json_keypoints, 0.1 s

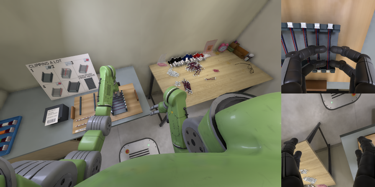R 282 -219 112, 9 -3 -100, 29 96 0, 126, tips 18 -79 144, 18 78 144, -18 78 144, -18 -78 144. L 549 71 46, 0 0 -100, 100 7 0, 7, tips 18 12 131, 18 -11 131, -18 -11 131, -18 12 131. Base. Camera 99 -18 714, 51 -14 -85, -25 -97 0
{"right": {"points": [270.5, -216.0, 231.9, 260.9, -289.3, 112.4, 302.8, -149.4, 112.5], "thumb": [18.4, -78.7, 144.2], "index": [18.4, 78.3, 144.4], "middle": [-18.4, 78.3, 144.4], "ring": [-18.4, -78.3, 144.4]}, "left": {"points": [548.8, 70.6, 166.2, 562.4, 71.6, 46.2, 535.5, 69.7, 46.2], "thumb": [18.4, 11.8, 130.7], "index": [18.4, -11.2, 130.7], "middle": [-18.4, -11.4, 130.6], "ring": [-18.4, 11.5, 130.7]}, "base": [0.0, 0.0, 0.000]}

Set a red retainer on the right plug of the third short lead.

{"right": {"points": [270.3, -216.1, 231.9, 260.9, -289.5, 112.4, 302.8, -149.5, 112.5], "thumb": [18.4, -79.1, 143.9], "index": [18.4, 78.6, 144.2], "middle": [-18.4, 78.6, 144.2], "ring": [-18.4, -78.7, 144.2]}, "left": {"points": [548.7, 70.6, 167.0, 564.3, 71.6, 47.0, 533.5, 69.6, 46.9], "thumb": [18.4, 13.3, 130.6], "index": [18.4, -13.2, 130.7], "middle": [-18.4, -13.4, 130.6], "ring": [-18.4, 13.3, 130.7]}}
